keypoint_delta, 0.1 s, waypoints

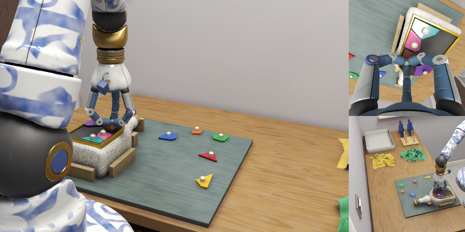R -128 352 827, 2 100 -2, -85 3 52, 7, tips 0 -12 132, 10 6 132, -10 5 131. Base. Camera 456, 2 36 93, 100 -5 0

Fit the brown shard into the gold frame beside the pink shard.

R501502500494501505506500497t500506496i493495495m506495495 B501499500
